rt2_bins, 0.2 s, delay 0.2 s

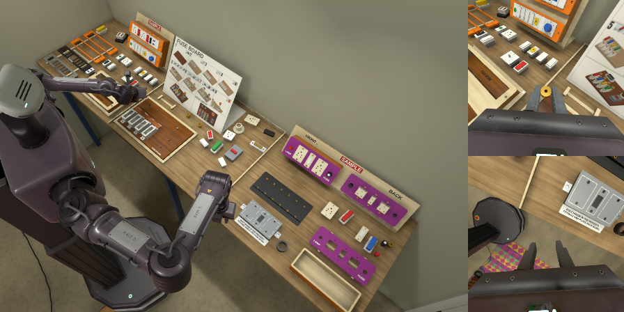R 424 -337 133, 0 1 -100, 71 -71 0, 37. L 468 450 100, 49 59 -64, 77 -63 1, 20. Base. Camera 215 -730 1270, 30 44 -85, 83 -56 0

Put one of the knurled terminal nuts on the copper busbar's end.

0 128 127 128 128 128 128 168 118 118 118 129 128 147 255 128 128 128
